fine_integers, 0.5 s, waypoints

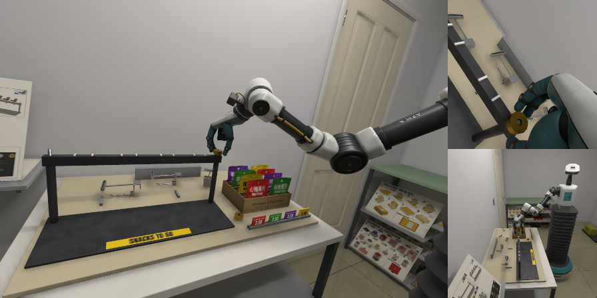R 521 -532 1063, -1 0 -100, 62 -79 -1, 34, tips 15 22 124, 24 71 125, 6 71 125, -10 40 66, -22 40 59. Base. Camera 696 105 1230, -28 -93 -24, -96 25 14
52112,-53247,106312,-29650,-10258,189,3380,1507,2218,12401,2365,7097,12519,612,7099,12535,-1011,4032,6582,-2182,3957,5924,0,0,0

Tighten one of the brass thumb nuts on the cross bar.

52106,-53244,106378,-20738,-23593,22,3381,1554,2199,12394,2425,7120,12516,609,7149,12530,-1017,4032,6592,-2164,3957,5930,3,6,4
